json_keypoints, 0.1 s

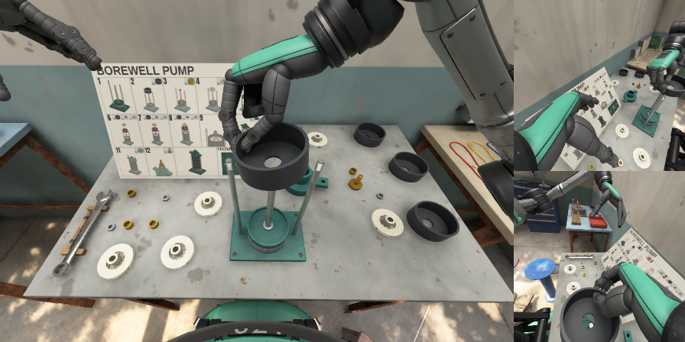R 322 17 288, -37 22 -90, 50 87 1, 0, tips 16 44 120, 23 56 124, 6 54 123, -10 43 56, -22 42 51. L 405 289 342, -31 -46 -84, -83 55 0, 96, tips 15 12 123, 21 -106 124, 4 -106 125, -13 -107 122, -28 -104 102. Base. Head 0 45. Camera 125 0 471, 63 0 -78, 0 -100 0
{"right": {"points": [366.0, -10.1, 395.9, 316.7, 7.9, 287.5, 326.7, 25.2, 287.7], "thumb": [16.5, 44.5, 120.4], "index": [23.4, 55.7, 124.0], "middle": [6.0, 54.0, 123.3], "ring": [-10.1, 43.1, 55.9], "little": [-22.1, 42.1, 50.6]}, "left": {"points": [442.1, 343.9, 442.7, 357.1, 321.2, 342.6, 453.7, 257.1, 342.2], "thumb": [15.1, 12.0, 123.1], "index": [21.1, -105.7, 124.2], "middle": [4.0, -106.2, 125.3], "ring": [-12.5, -106.9, 121.5], "little": [-28.1, -104.4, 102.2]}, "base": [0.0, 0.0, 0.000], "head": [0.002, 0.786]}

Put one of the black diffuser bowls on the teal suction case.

{"right": {"points": [363.2, -21.5, 390.7, 319.2, 4.5, 281.6, 330.3, 21.0, 282.9], "thumb": [21.6, 82.6, 92.3], "index": [17.7, 29.1, 108.1], "middle": [4.2, 31.6, 108.6], "ring": [-10.2, 43.3, 55.8], "little": [-21.7, 42.1, 50.5]}, "left": {"points": [442.0, 343.8, 442.7, 357.0, 321.1, 342.7, 453.6, 257.0, 342.3]}, "base": [0.2, 0.1, 0.000], "head": [0.001, 0.784]}
